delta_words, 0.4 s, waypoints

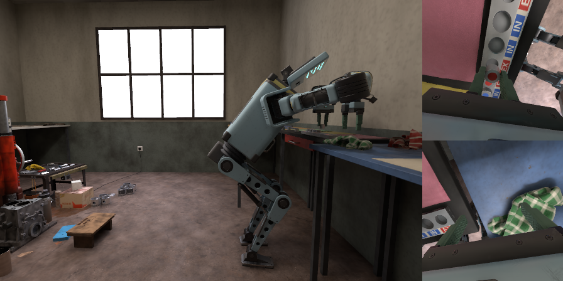R 695 52 1043, 0 100 0, -9 0 -100, 110. L 701 48 1325, -1 100 -1, -100 -1 4, 29. Base. Camera 921, 0 11 99, 100 0 0

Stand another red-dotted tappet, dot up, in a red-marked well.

R right 0 L down 3 tipaway 0 close 4 B500500500
